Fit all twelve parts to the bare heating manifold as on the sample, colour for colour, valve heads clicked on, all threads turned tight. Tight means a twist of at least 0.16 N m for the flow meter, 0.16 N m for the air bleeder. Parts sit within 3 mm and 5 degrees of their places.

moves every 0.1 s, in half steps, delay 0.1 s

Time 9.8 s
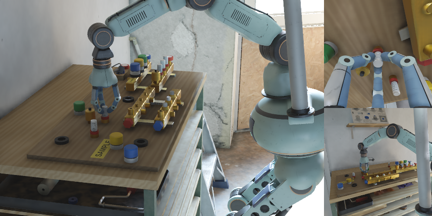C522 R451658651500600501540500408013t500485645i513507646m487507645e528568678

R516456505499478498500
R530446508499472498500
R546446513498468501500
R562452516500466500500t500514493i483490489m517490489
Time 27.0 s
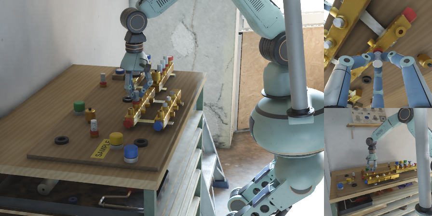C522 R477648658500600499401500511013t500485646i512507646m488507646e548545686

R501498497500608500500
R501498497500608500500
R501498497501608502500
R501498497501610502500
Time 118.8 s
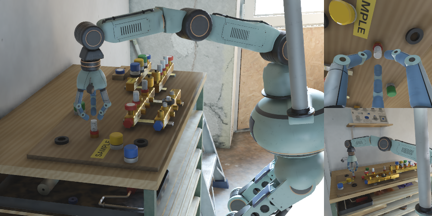C522 R445651622499600500409499541030t500477647i520512646m480511647e523590661

R500502500
R500512500499500503500
R500522500
R500526500
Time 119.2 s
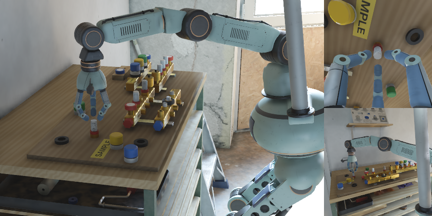C522 R445653622498600500409499541030t500477647i520512646m480511647e523589661

R500528500
R500520500
R500510500
R500504500
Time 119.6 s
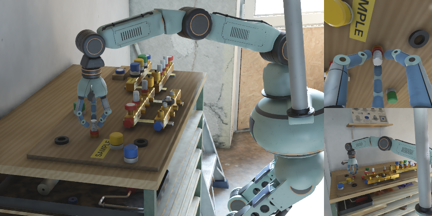C522 R445658621498600499409498541030t500477647i520512646m480511647e523589662

hold
hold
hold
Rt500506500i496498500m505497500
hold
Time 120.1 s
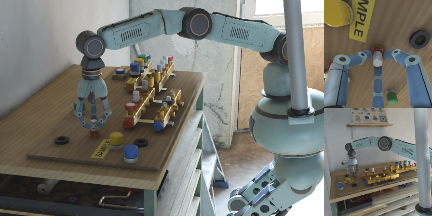C522 R445658622498600499409498541030t500477647i520512646m480511647e523589662

Rt500506500i496498500m505497500
Rt500505500i496497500m505497500
Ri496497500
Rt500504498i497498498m504498498
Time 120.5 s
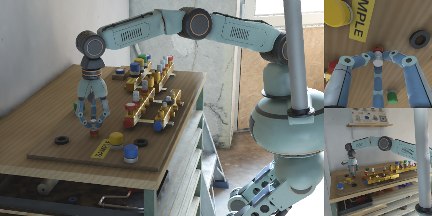C522 R445658621498600499409498541017t500484647i515508647m486508647e523589662

Rt500508496i491495495m510494494
Rt500511494i488493493m514492491
R501490502500496500500i488493493
R502474503500490500500t500512494i486492492m515490491
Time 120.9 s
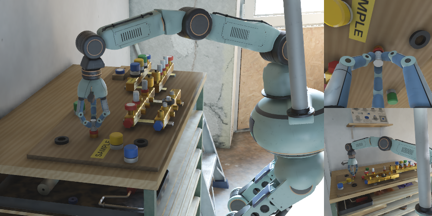C522 R445658622498600499409498540014t500486646i514508646m488508646e523589662

R512456516500482500500t500513493i485492491m515490490
R525440536500472500500m516490490
R538436556500468500500t500514493i484491490m517489489
R547438568499466498500
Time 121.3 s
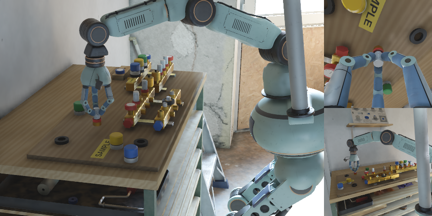C522 R449648627498600499403498525013t500486646i513508645m488508646e526579665

R551446570501466497500t500515492i481490489m519487487
R551450575502466499500t500517490i479489487m522486485
R552454576502466499500t500518490i478488486m523486484
R555456577501466497500i479488486
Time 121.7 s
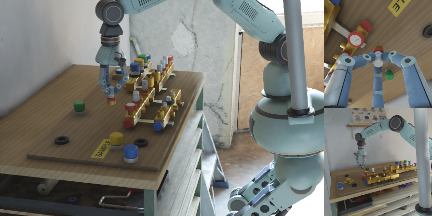C522 R461635645498600499400498496013t500486646i513508645m488507646e540553679

R556462579501466497500
R555470582502466499500
R554488580502466499500
R555510577501466497500
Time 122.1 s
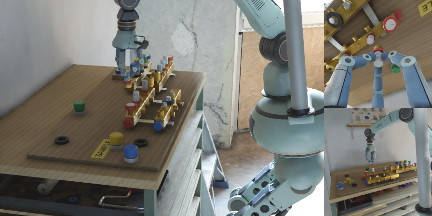C522 R472629660498600499403497474013t500486646i513507645m488507646e550543687

R545536564501466497500
R529560543502466499500
R514564522502470499500
R507552508500474500500
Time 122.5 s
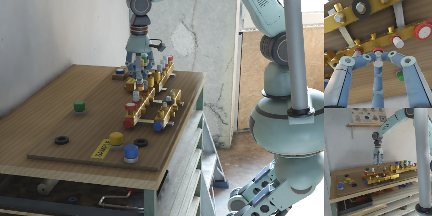C522 R480639673499600499413498450013t500486646i513507645m488507646e556538693

R501532502500482500500
R500512500t500513493i485492491m516489489
Rt500512494i486492492m516489490
hold
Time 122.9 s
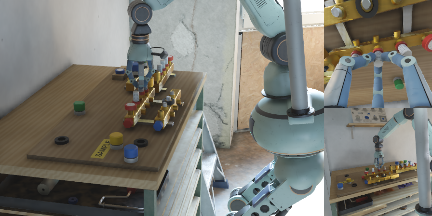C522 R480645673499600499419498442013t500486646i513508645m487507646e554540693

hold
R498502501
R497504502
R497508502
R498510501
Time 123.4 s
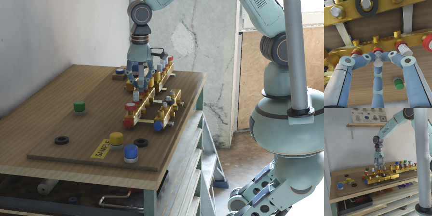C522 R480645673499600499419498442013t500486646i513507645m487507646e554540693

R500510500
R500510500
R500508500
R500500500t500516491i482491489m519488487
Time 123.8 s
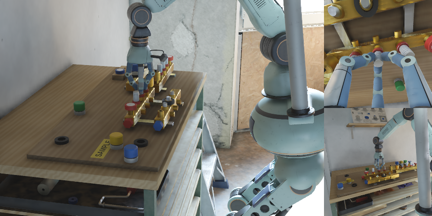C522 R480647673499600499419498442013t500486646i513507645m488507646e553541693

hold
Ri482490489
hold
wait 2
R500500500500512500500t500513494i485492492m515489490
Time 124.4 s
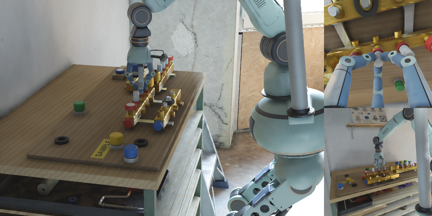C522 R480647673499600499419498442013t500486646i513508645m488507646e553541693

R500500500500554500500
R500500500500592500500
R500500500500608500500t500514492i484492491m516489489
R500500500499610498500t500516491i482491489m518487487
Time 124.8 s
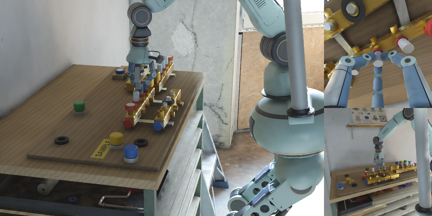C522 R480647673499600499403499475013t500486646i513507645m488507646e553541693

R500500500497612499500t500518490i479490487m521486485
R500500500498610501500t500519490i478489486m522485484
R500500500500610500500t500519489
R500500500500612500500
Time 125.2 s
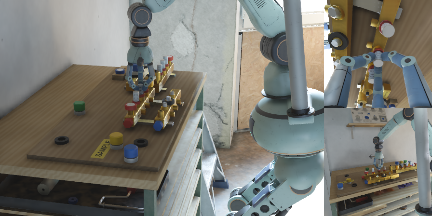C522 R480647673499600499416500554013t500486646i513507645m488507646e553540693

R500500500500612500500
R499500498499610498500
R499500498499610498500
R500500500500612500500
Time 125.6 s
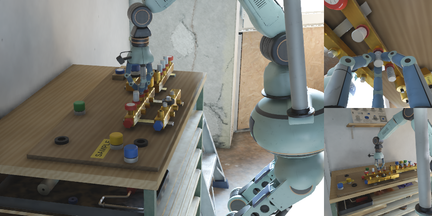C522 R480647673499600499484501599013t500486646i513508645m488507646e553541693

R500500500500610500500
R499500498498610501500t500512494i485492492m515490491
R499500498498612501500t500503498i496498498m504497498
R500500500500598500500t500498500i501501500m499501500
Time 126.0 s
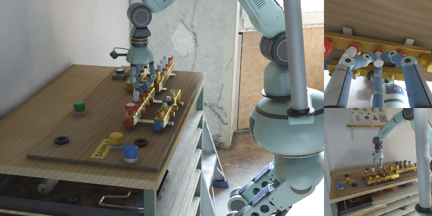C522 R480647673499600499570502572013t500486646i513508645m488508646e553541693

R500502500500556500500t500497500i503502500m497501500
R499502498500518500500t500497500m496501500
Ri502502500
R500500500
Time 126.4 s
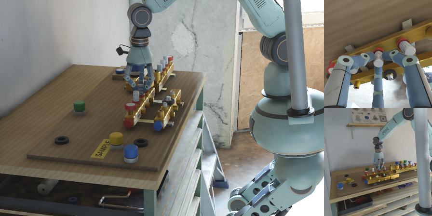C522 R480647673499600499590502543020t500482646i517509646m484509646e553541693

R500500500500488500500t500498500m499501500
R501500502500448500500t500498500m499501500
R501500502500412500500t500498500m499501500
R501500502500398500500i501501501
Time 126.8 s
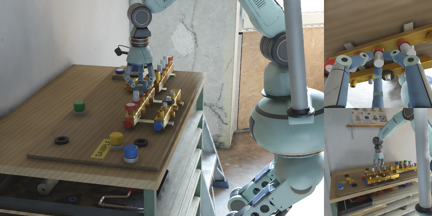C522 R480647673499600499582502557023t500480646i518510646m483510646e553541693

R501500502500396500500
R501500502501394502500t500499501m499500501
R500500500501394502500m499500500
R500500500500396500500
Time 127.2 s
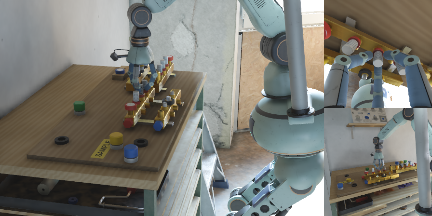C522 R480647673499600499518502598026t500479646i518511647m482510646e553541693

R500500500502394499500
R500500500501394502500
R500500500501396502500
R500500500500394500500
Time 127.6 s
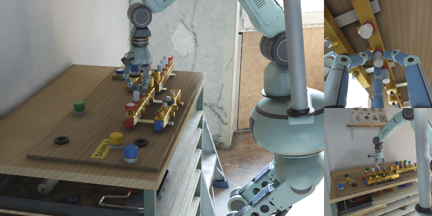C522 R480647673499600499435500576027t500479647i518511647m482510646e553540693

R500500500500394500500
R498500501500394500500
R500500500500396500500
R500500500501396502500
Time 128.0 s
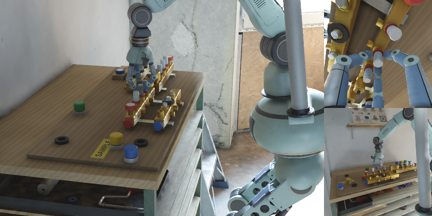C522 R480647673499600498401499516027t500479647i518511647m482510646e553541693

R500500500501396502500
R500500500503396501500
R500500500502394499500
R500500500500394500500
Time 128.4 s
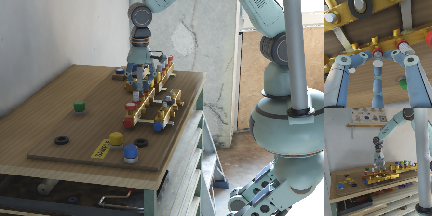C522 R480647673499600499418498442027t500479647i518511647m482510646e553541693

R500500500500396500500
R500500500501396502500
R500500500501396502500
R500500500501396502500
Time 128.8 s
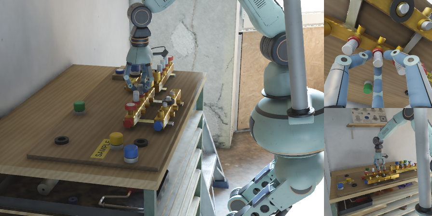C522 R480647673499600499484498401027t500479647i518511647m482510646e553541693

R500500500500394500500
R500500500502396499500
R500500500503396501500
R500500500501396502500
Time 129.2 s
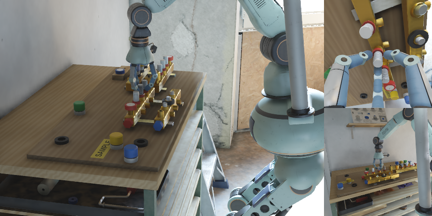C522 R480647673499600499566500425027t500479647i518511647m482510646e553541693

R500500500500396500500t500506499i496497500m504498500
R500500500500396500500
R500500500500408500500t500506500i496497500
R500500500500446500500i496498500m504498500
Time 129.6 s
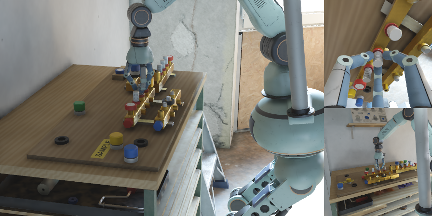C522 R480647673499600499599501484020t500483646i516509647m484509646e553541693

Rt500503498i495498497m504498498
Rt500510494i486492492m513493492
Rt500517490i479488486m521488486
R500498500500514500500t500518490i478487485m522488485
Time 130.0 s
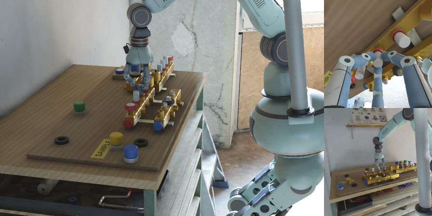C522 R480647673499600499600501508015t500485646i513507646m486508646e553541693

R500498500500552500500
R500498500500588500500
R500498500500604500500i478488485m521487486
R500498500500604500500
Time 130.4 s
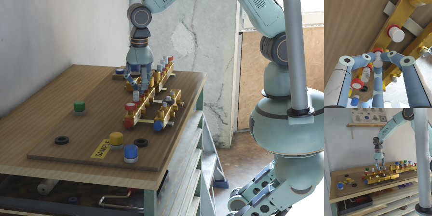C522 R480647673499600499593500463013t500486646i513507646m488508645e553541693

R500498500500606500500m520487486
R501498502500606500500
R501498502498606501500
R500498500498606501500
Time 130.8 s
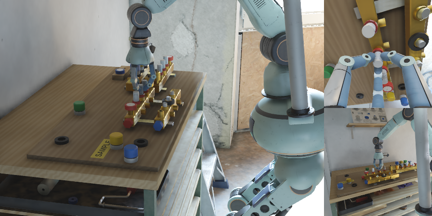C522 R480647673499600499539500408013t500486645i513507646m488507645e553541693

R500498500499604498500
R500498500499604498500
R500498500499606498500
R501498502500606500500
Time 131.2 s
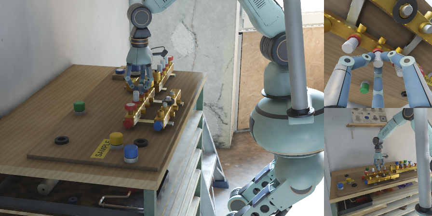C522 R480647673499600499471499404013t500486646i513507646m488507645e553541693

R501498502500606500500
R500498500498604501500
R500498500498604501500
R500498500499604498500
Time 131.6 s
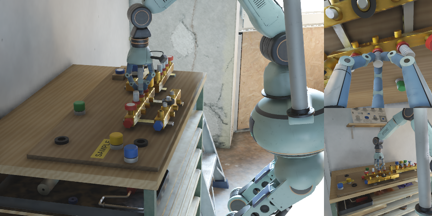C522 R480648673499600499412498453013t500486646i513507646m488507645e553541693

R500498500499606498500
R500498500500606500500
R501498502500606500500
R500498500500604500500
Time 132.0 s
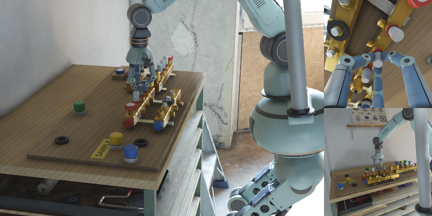C522 R480648673499600499405499530013t500486646i513507646m488507645e553541693

R500498500500604500500
R500498500498606501500m520486486
R500498500498606501500
R501498502500606500500
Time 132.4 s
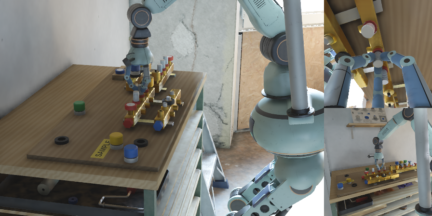C522 R480648673499600499454500589013t500486646i513506646m488507645e553541693

R500498500499604498500
R500498500499604498500
R500498500500606500500
R500498500500606500500t500512494i485492491m513491492
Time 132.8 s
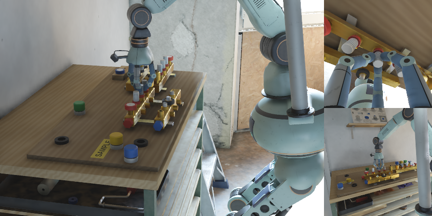C522 R480648673499600499530501595013t500485646i513506646m487507645e552541693

R500498500500606500500t500503498i496498498m503498498
R500498500500592500500t500498500i501501500m499501500
R500498500500552500500t500497500i503502500m497501500
R500500500500516500500t500497500m497501500
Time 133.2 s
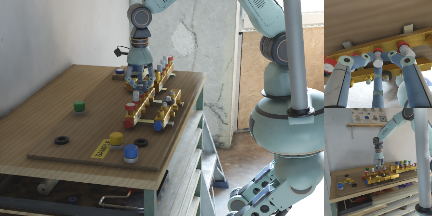C522 R480648673499600499587501548016t500484646i514507646m486508646e553541693

hold
Ri502501500
R502500499500486500500t500498500i502502500m499501500
R502500499500448500500t500498501i502502501m498501501
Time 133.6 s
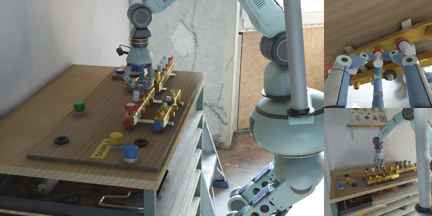C522 R480648673499600499591501542021t500481646i516509646m484509646e553541693

R500500500500412500500
R500500500500398500500
R500500500500396500500
R500500500501394502500
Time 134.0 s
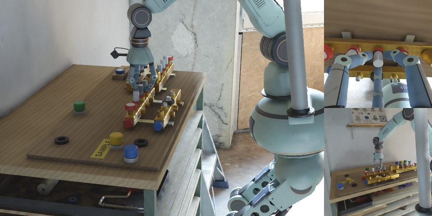C522 R480648673499600499555502583026t500479647i518510647m482510646e553541693

R500500500501396502500
R500500500500394500500
R500500500500394500500
R500500500500394500500t500499500
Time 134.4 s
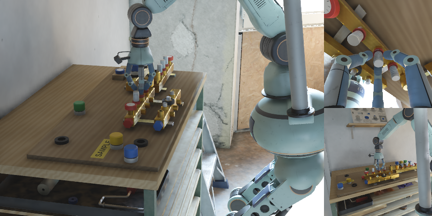C522 R480647673499600499479501598026t500479647i518510647m482510646e553541693

R500500500501396502500
R500500500501396502500
R500500500500394500500
R500500500502394499500
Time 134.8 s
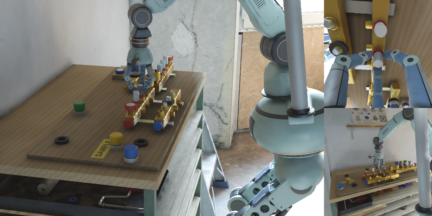C522 R480648673498600499416499554026t500478647i518510647m482510646e553541693

R500500500502396499500
R500500500500396500500
R500500500501394502500
R500500500501396502500
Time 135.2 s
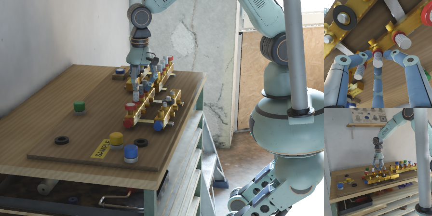C522 R480648673499600499402499478026t500478647i518510647m482510646e553541693

R500500500500394500500
R500500500500396500500
R500500500500396500500
R500500500501394502500
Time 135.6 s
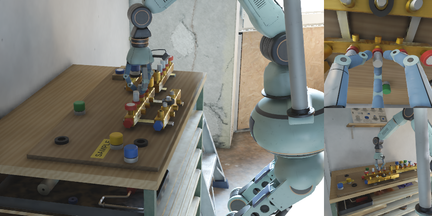C522 R480648673499600499446498416026t500478647i518510647m482510646e553541693

R500500500501394502500
R500500500503394501500
R500500500502396499500
R500500500500394500500
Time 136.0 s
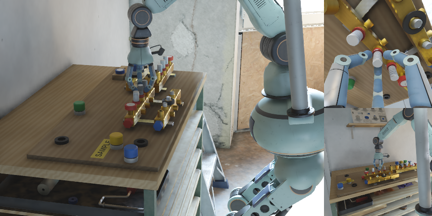C522 R480647673499600499522499403026t500478647i518510647m482510646e553541693

R500500500501396502500
R500500500501394502500
R500500500500396500500t500505500i495497500m504498500
R500500500500396500500
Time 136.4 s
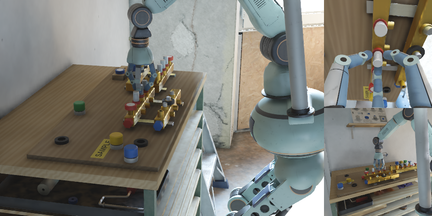C522 R480648673499600499590501457026t500478647i518510647m482510646e553541693

R500500500501408502500t500505500i495497500m504498500
R500500500501446502500t500502499i498499499m502499499
Rt500508496i490494494m509495495
R500500500t500514493i482489489m517490490
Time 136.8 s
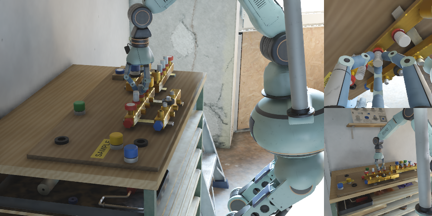C522 R480648673499600499600502508017t500483647i514509647m486508646e553541693

hold
R500498500500514500500
R500498500499552498500i485490490
R500498500499588498500
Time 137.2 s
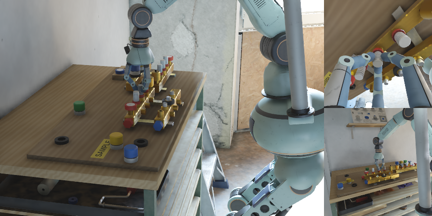C522 R480648673499600499600501504013t500485646i512508646m488507645e553541693

R500498500500604500500i483490490m515491491
R500498500500606500500t500515492i481488488m517489489
R500498500500604500500t500517491i479487486m520488487
R501498502499604498500t500518490i478486484m521487485
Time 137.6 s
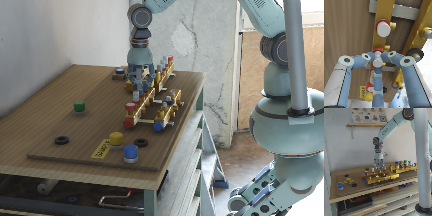C522 R480648673499600499572500430013t500485646i512507646m488507645e553541693

R501498502497606499500
R501498502500604500500
R503498501500604500500
R503498501499606498500
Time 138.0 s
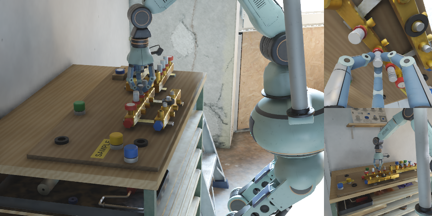C522 R480648673499600499501499400013t500485646i512507646m488507645e553541693

R503498501499606498500
R503498501499606498500
R503498501500606500500
R503498501500606500500
